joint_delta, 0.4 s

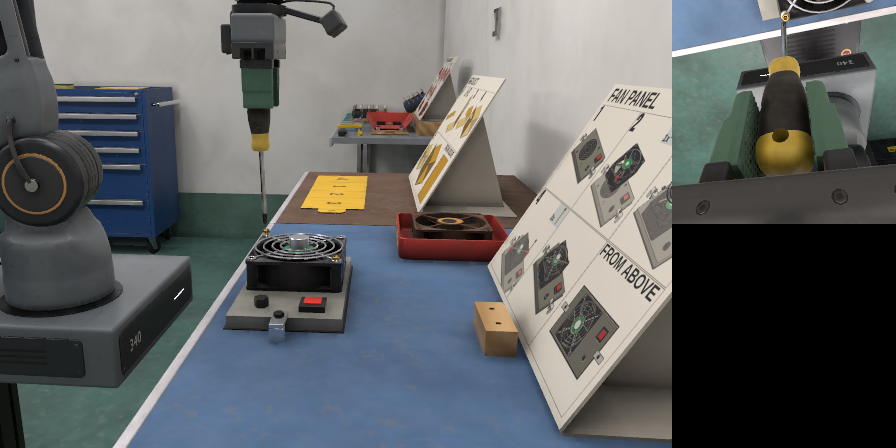R joints -11 -17 117 0 81 11, 333 56 244, 0 1 -100, 0 -100 -1, 31. Torso joints 398. Base. Camera 503 -768 288, -8 97 -25, 100 9 1

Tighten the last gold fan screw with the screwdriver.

R496500500492498505490 B500500500
